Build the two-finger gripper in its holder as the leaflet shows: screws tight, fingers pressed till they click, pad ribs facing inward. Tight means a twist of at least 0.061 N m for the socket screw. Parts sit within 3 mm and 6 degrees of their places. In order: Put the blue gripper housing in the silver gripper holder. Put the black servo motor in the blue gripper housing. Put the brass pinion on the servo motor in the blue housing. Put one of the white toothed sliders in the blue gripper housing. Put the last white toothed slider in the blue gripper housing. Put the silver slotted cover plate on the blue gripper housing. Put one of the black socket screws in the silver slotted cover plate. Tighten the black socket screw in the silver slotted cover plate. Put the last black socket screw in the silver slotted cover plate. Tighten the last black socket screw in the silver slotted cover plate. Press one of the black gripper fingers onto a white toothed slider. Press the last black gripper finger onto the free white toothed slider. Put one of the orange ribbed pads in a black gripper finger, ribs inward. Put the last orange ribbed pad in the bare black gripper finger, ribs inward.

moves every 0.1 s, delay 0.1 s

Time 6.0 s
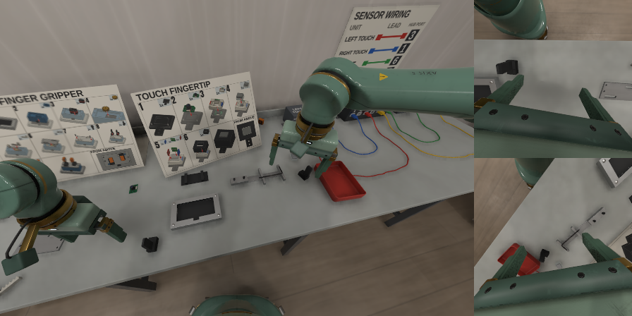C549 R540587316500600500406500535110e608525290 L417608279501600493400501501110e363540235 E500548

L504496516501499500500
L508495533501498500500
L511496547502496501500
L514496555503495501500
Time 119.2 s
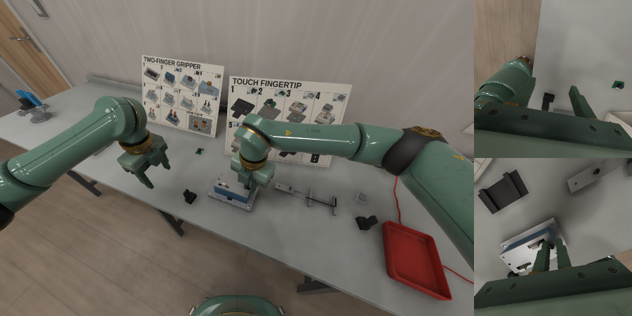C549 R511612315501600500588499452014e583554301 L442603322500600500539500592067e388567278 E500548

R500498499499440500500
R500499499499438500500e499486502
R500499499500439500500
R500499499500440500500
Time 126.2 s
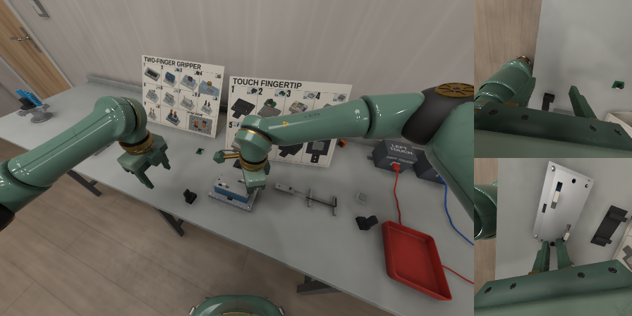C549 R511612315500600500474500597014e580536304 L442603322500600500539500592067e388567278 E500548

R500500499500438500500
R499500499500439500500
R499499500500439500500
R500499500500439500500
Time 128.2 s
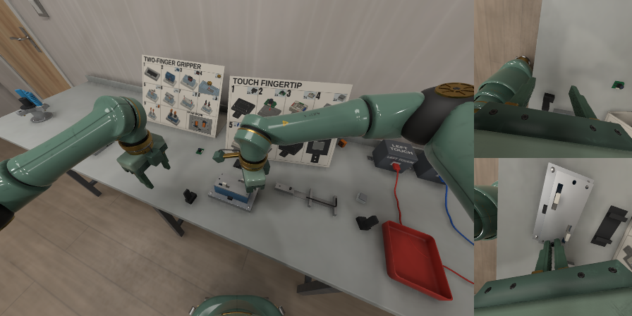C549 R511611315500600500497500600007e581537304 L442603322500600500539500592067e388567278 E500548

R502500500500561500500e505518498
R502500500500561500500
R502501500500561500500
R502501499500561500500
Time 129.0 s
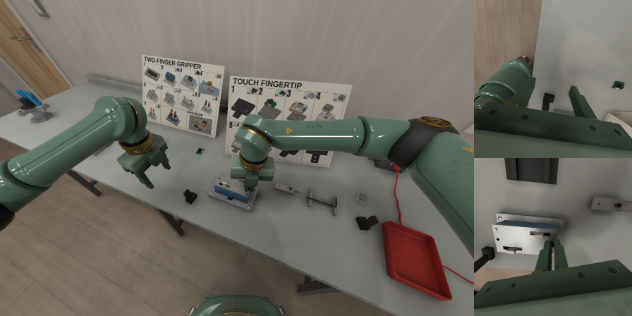C549 R511611315500600501596501472007e583552302 L442603322500600500539500592067e388567278 E500548

R502501500500561500500
R502501499500557500500
R502501499500537499500
R502501500499514499500
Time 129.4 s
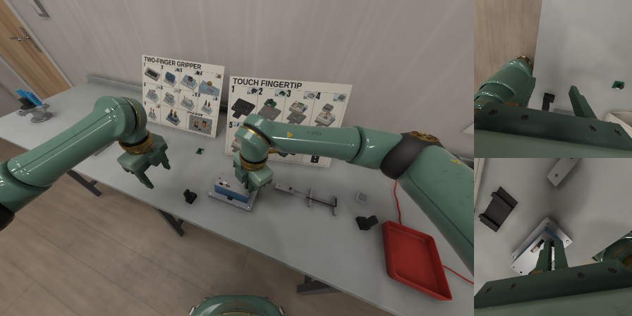C549 R511611315500600501550501413007e583558301 L442603322500600500539500592067e388567278 E500548

hold
R502501500500500500500
hold
hold
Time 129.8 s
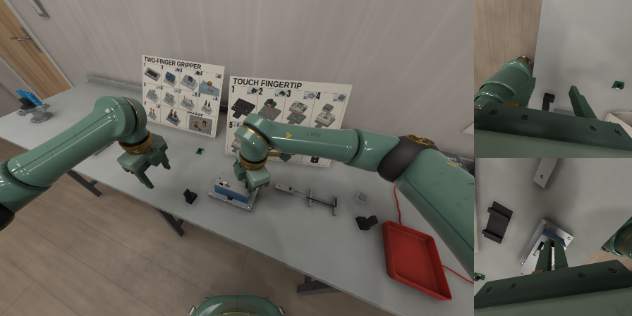C549 R511611315500600500538500408007e583559300 L442603322500600500539500592067e388567278 E500548

R501500500500500500500
hold
hold
hold
R500500500500500500500
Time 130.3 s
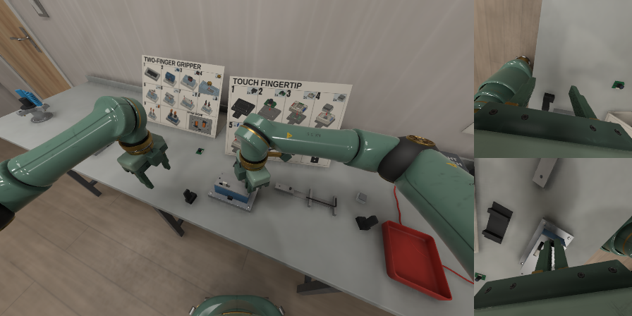C549 R511611315500600500538500407007e583559300 L442603322500600500539500592067e388567278 E500548

hold
hold
hold
R501500499501494500515
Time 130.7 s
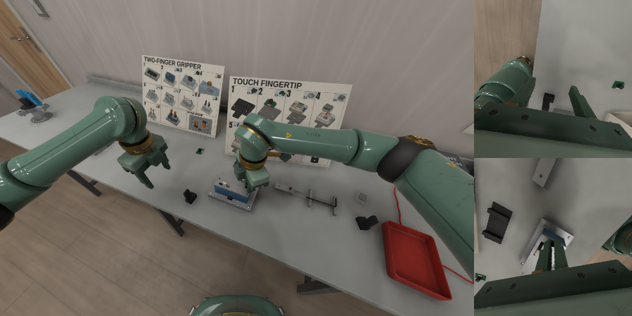C549 R511611315500600500537500407007e583559300 L442603322500600500539500592067e388567278 E500548

R502500499501473499507
R502501499500451499500
R501500500500441499500
R501500500500438500500
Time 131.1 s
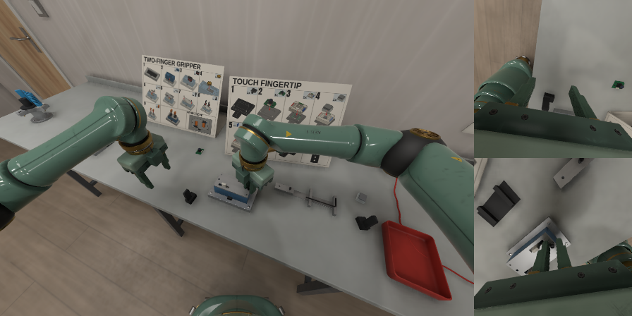C549 R511612315501600500575499434014e583555301 L442603322500600500539500592067e388567278 E500548

R500500499500439500500
R500500499500439500500
R500500498500439500500
R500500498500438500500
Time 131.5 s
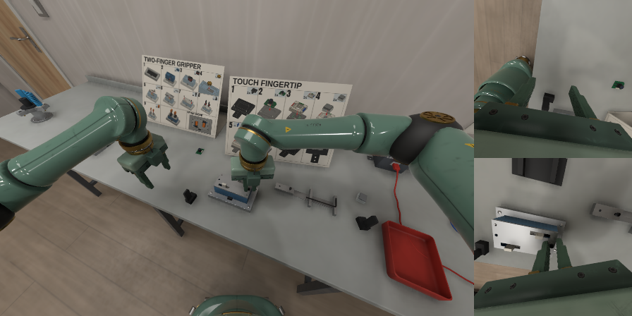C549 R511612315501600500599499517014e583548302 L442603322500600500539500592067e388567278 E500548

R500500499500440500500
R500500500500440500500
R500500500500439499500
R500500499500439499500
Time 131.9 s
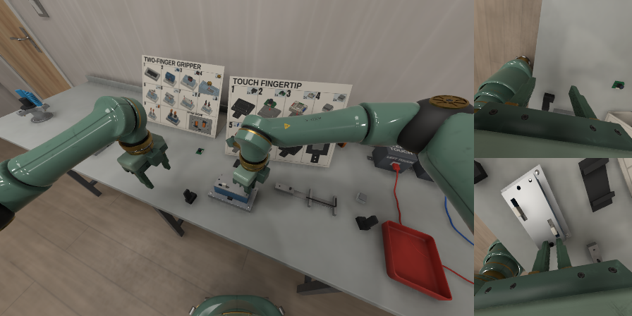C549 R511612315500600500550500587014e582541303 L442603322500600500539500592067e388567278 E500548

R500500499500438500500
R501500499500438500500
R501500500500439500500
R500500500500439500500
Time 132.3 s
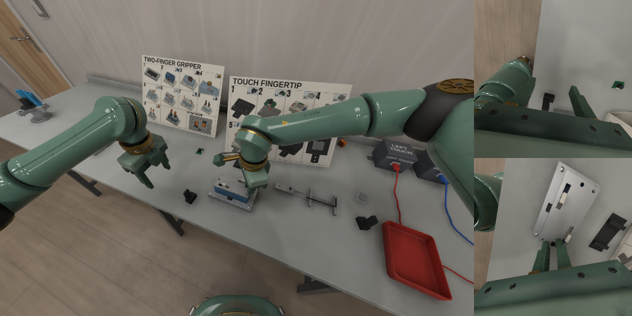C549 R512612315500600500453500589014e580533304 L442603322500600500539500592067e388567278 E500548

R500500500500439500500
R500499500500439499500
R500499499500439499500
R500499499500440500500
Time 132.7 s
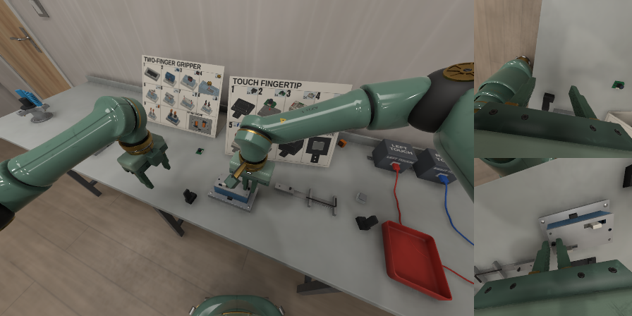C549 R512612315501600500405501531014e578530304 L442603322500600500539500592067e388567278 E500548

R500500499500439500500
R499499500500444500500
R499500500500464500500
R500500500500490500486
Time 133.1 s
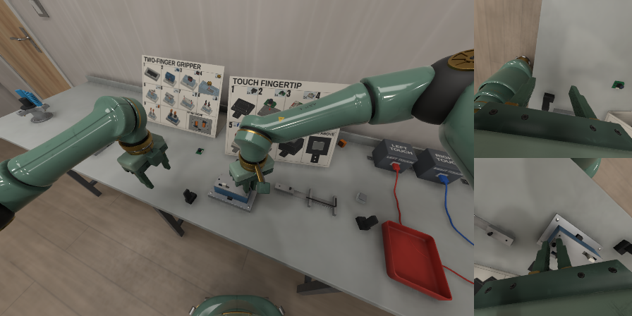C549 R511612315501600500413500451014e576526303 L442603322500600500539500592067e388567278 E500548

R501499499500522500500
R501500499500547500500e504511501
R501500499500560500500
R501500500500562500500
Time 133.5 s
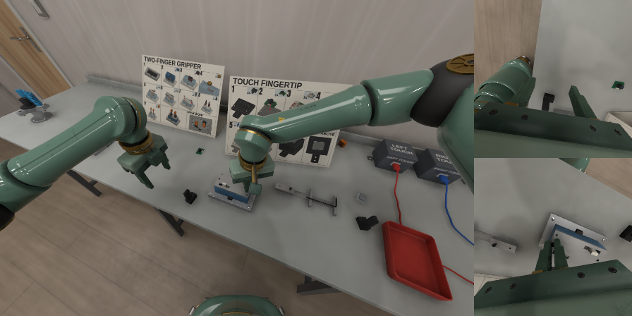C549 R511612315501600500401501487007e577527303 L442603322500600500539500592067e388567278 E500548

R501500500500562500500
R502500500500561500500
R502500500500561500500
R502500500500561500500
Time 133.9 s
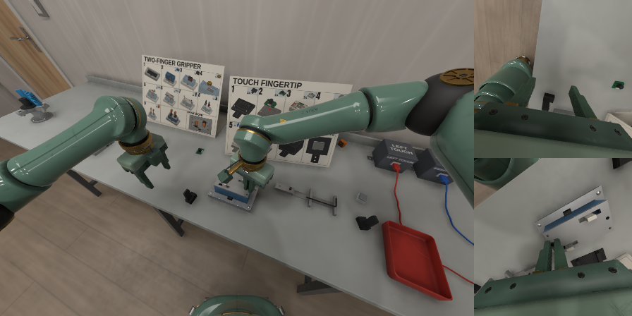C549 R511612315501600500436501577007e579533304 L442603322500600500539500592067e388567278 E500548

R502500500500562500500
R502500500500562500500
R502500500500561500500
R502500500501561500500
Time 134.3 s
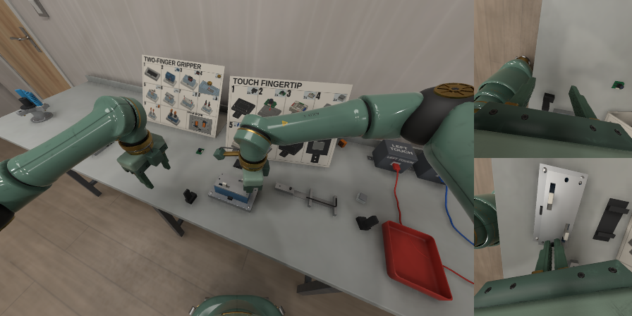C549 R511612315501600499508500600007e580536304 L442603322500600500539500592067e388567278 E500548

R502500500501562500500
R502500500500562500500
R503500500500561500500e504519498
R503500500500561500500
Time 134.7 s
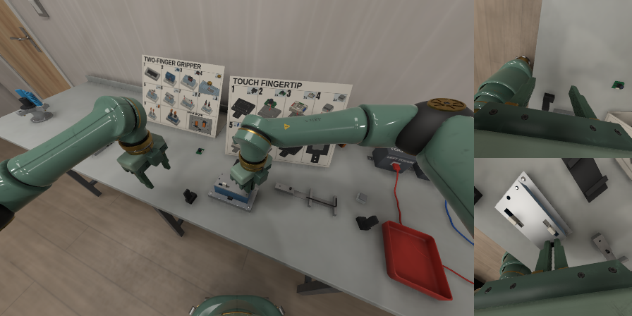C549 R511612315500600500583500556007e582542303 L442603322500600500539500592067e388567278 E500548

R503501500500562499500
R503501500500561499500
R503501500500561499500
R503501500500562500500
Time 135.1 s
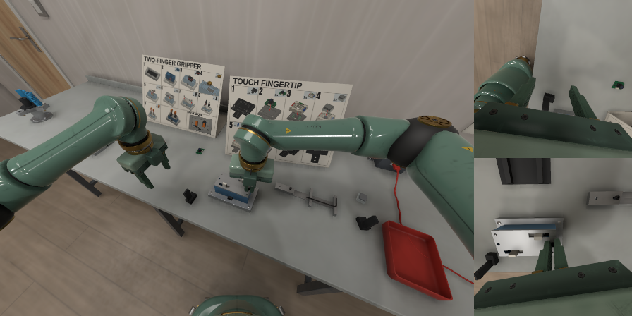C549 R511611315500600500596500472007e583549302 L442603322500600500539500592067e388567278 E500548

R503501500500562500500
R503501500500558500500
R503501500499538499500
hold
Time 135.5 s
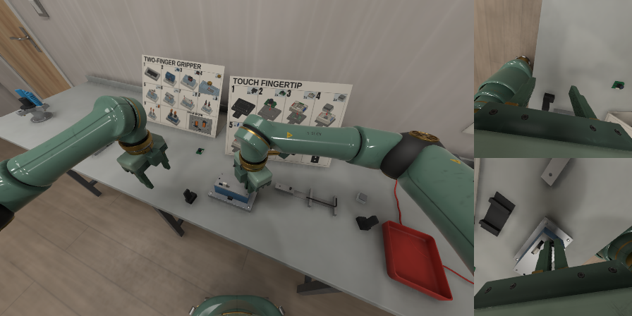C549 R511611315500600501544501410007e583557301 L442603322500600500539500592067e388567278 E500548

hold
R504501500500500499500
R504501500500496499514
R504501501500476499507
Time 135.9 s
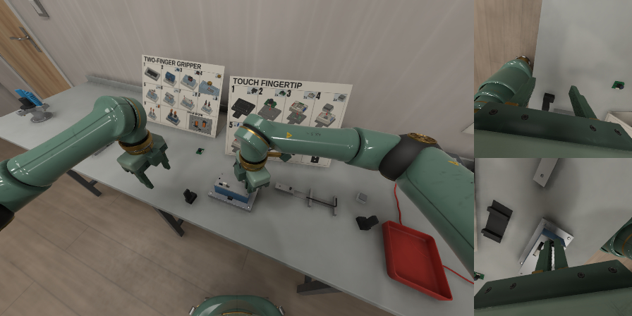C549 R511611315500600500540500408010e583558301 L442603322500600500539500592067e388567278 E500548

R502501501500453499500
R501501500500441500500
R500500500500438500500
R500500498500439500500
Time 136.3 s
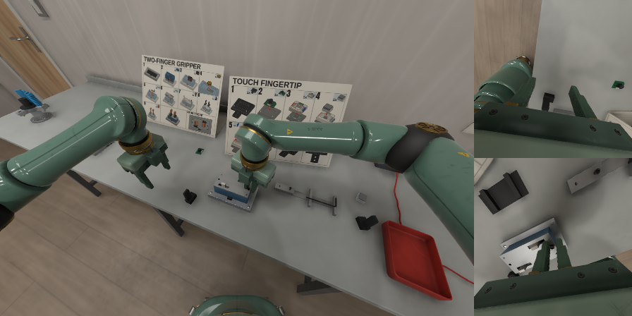C549 R512612315500600500588500452014e583552302 L442603322500600500539500592067e388567278 E500548

R500500498500439500500
R501500498500438499500
R501500499500439499500
R501500499500440500500
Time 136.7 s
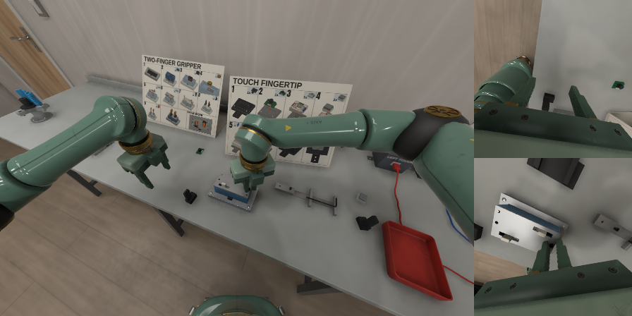C549 R512612315501600500592499538014e583545303 L442603322500600500539500592067e388567278 E500548

R501500499500439500500
R501500499500439499500
R500500500500439499500
R500500499500439500500
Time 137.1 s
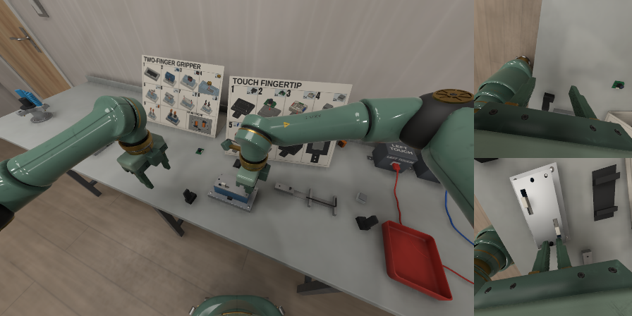C549 R512612315501600500530500596014e581539303 L442603322500600500539500592067e388567278 E500548

R501500499500439500500
R501500499500439500500
R500500500500439500500
R499500500500439500500
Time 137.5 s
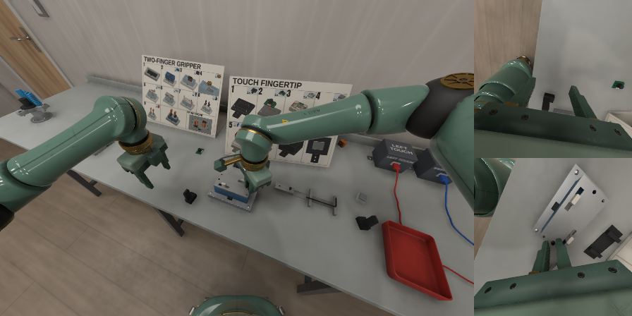C549 R512612315500600500445500583014e580533304 L442603322500600500539500592067e388567278 E500548

R500500500500439500500
R500500499500439500500
R500500499500440500500
R500500499501440499500
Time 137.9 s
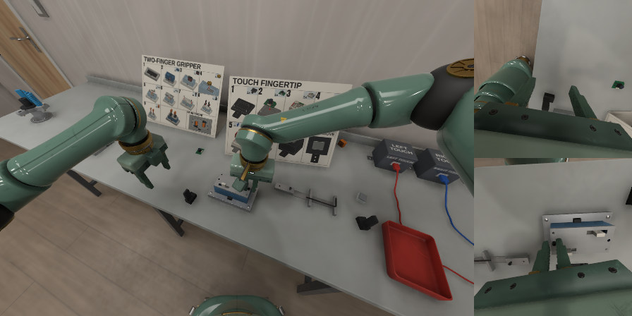C549 R512612315500600500400500499014e577527303 L442603322500600500539500592067e388567278 E500548

R500500500501444500500
R500500499500464500500
R500500500500490500486
R500500500500522499500
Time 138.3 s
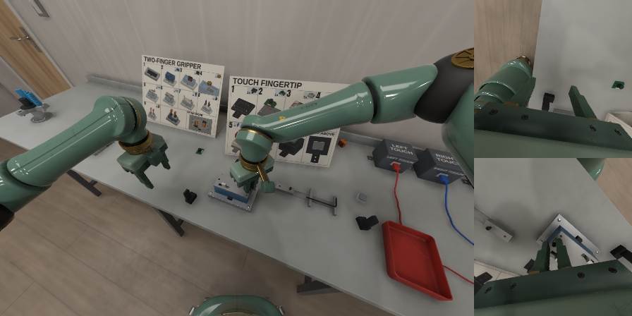C549 R512612315500600500415500448013e577525303 L442603322500600500539500592067e388567278 E500548

R502500501500548499500
R502500501500560500500e508511500
R502500501500562500500
R502500501500563500500
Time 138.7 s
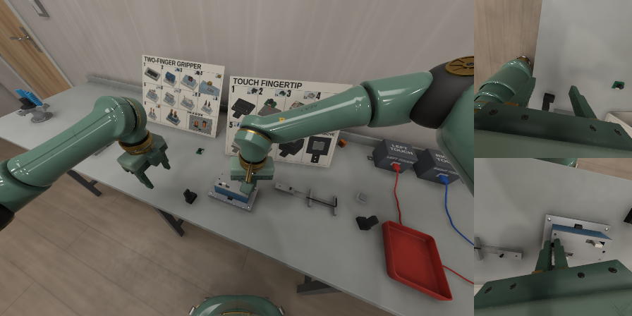C549 R511612315500600500401500510007e577528304 L442603322500600500539500592067e388567278 E500548

R503500501501562500500
R503500501501563500500
R503500501500563500500
R503500501500563500500
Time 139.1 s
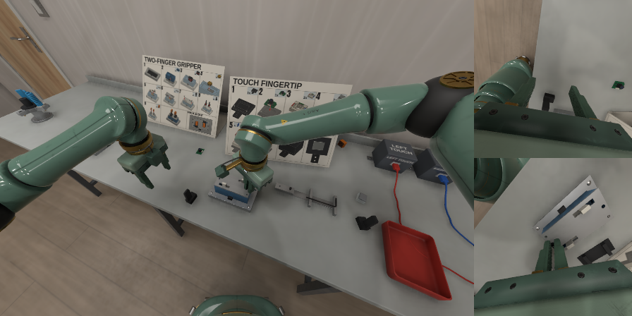C549 R511612315500600500445500583007e579532304 L442604322500600500539500592067e388567278 E500548

R503501501500563499500
R503501500500563499500
R503501500500563499500
R503501501500562500500
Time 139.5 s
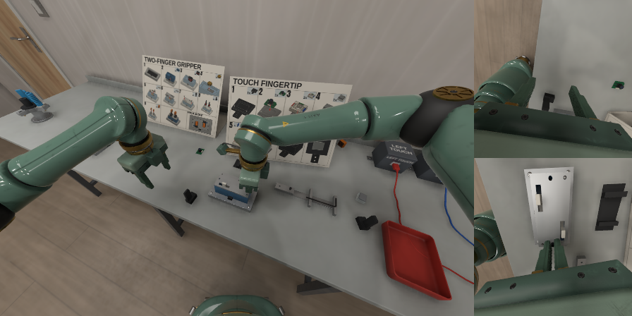C549 R511612315500600500531500595007e581538304 L442603322500600500539500592067e388567278 E500548

R504501501500562500500e505518498
R504501501500563499500e504519498
R503501500500560499500
R503501500500547499500
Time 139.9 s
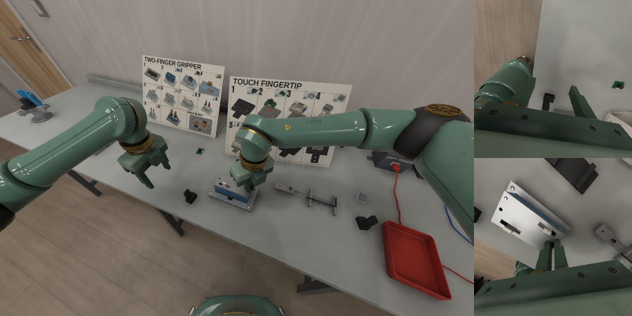C549 R511612315500600500592500538007e583544303 L442604322500600500539500592067e388567278 E500548

R501500500500484500500
hold
hold
hold
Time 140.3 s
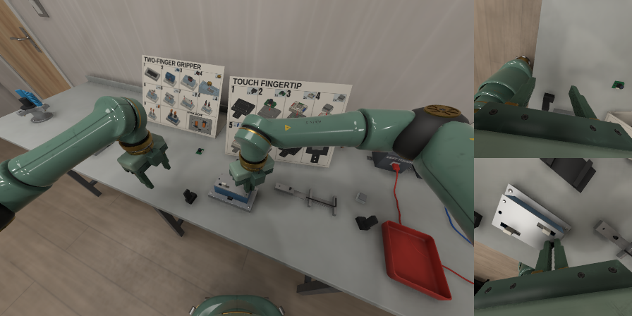C549 R511612315499600499591501542007e582545303 L442603322500600500539500592067e388567278 E500548

hold
R502499500500510499500
R502499500500520499500
R502499501501524499500
R502499501501522500500
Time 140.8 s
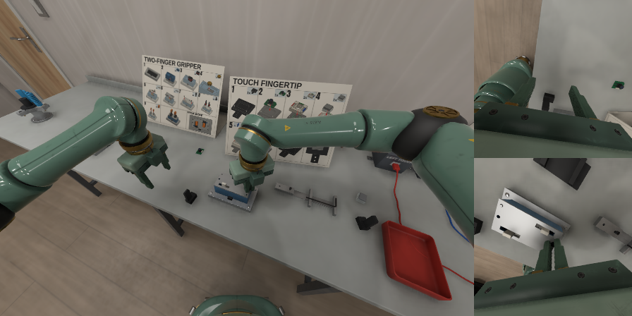C549 R511612315500600499596500527007e582546303 L442603322500600500539500592067e388567278 E500548

R502499501500515500500
hold
hold
hold
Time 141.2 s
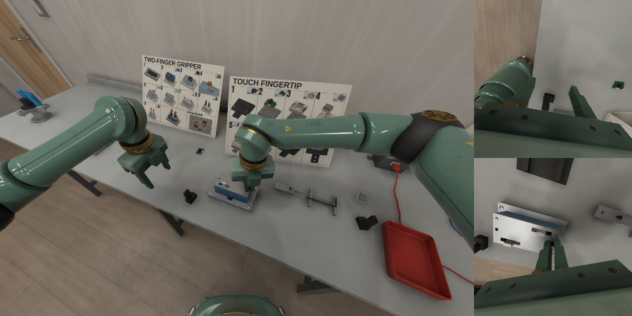C549 R511612315499600499599501511007e583547303 L442603322500600500539500592067e388567278 E500548

R500500500500500500500
hold
hold
R501499500
R500500500500500500500
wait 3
R500500500500500500514
R500500500500500500507
hold
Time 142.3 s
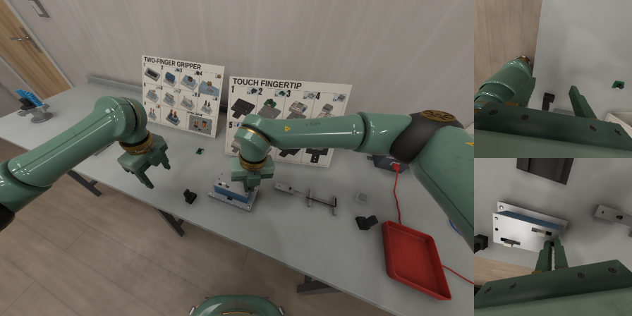C549 R511612315500600499599500512016e582547303 L442603322500600500539500592067e388567278 E500548

hold
R500497499
R501490500501502500500
R506481501501504499500
